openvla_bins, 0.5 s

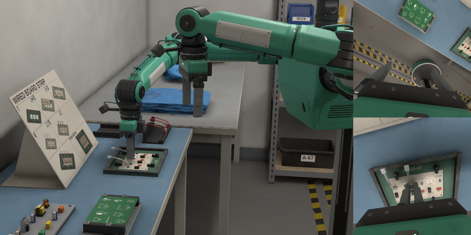R -147 118 1886, -1 96 26, 12 -26 96, 10. L 38 -29 1458, -1 96 27, -20 -27 94, 110. Base. Camera 653, 1 -96 -27

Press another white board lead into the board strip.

127 132 131 128 128 128 0 128 128 128 128 128 128 255 128 128 128
